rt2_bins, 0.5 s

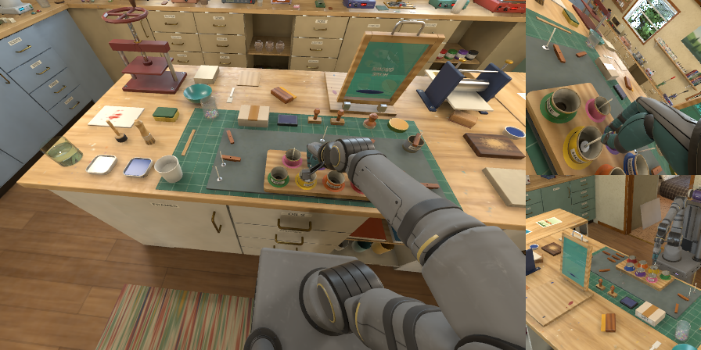R 385 60 116, 8 -2 -100, 96 27 7, 0, tips 13 31 104, 14 44 106, 5 36 61. Base. Head 6 54. Camera 11 166 573, 58 6 -81, 10 -99 0

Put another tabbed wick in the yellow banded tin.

0 128 128 125 134 112 128 255 128 128 128 128 128 128 128 128 128 128 128 128 128 128
